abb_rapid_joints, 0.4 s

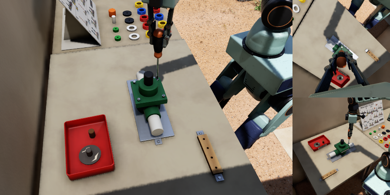R joints 40 7 32 111 -4 63 130, 421 -74 266, 0 0 -100, -69 72 0, 30. Torso joints 346. Base. Camera 726 516 717, -27 -62 -74, -92 40 1
MoveAbsJ [40.1,7.2,31.8,111.1,-4.4,63.1,129.9], vmax, fine, tool0;
g_MoveTo 29.8;
Set_torso [346.5];
Set_base [0.0,0.0,0.0];

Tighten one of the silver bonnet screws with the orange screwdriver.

MoveAbsJ [38.7,7.5,30.4,111.7,-4.5,62.3,141.4], vmax, fine, tool0;
g_MoveTo 0.0;
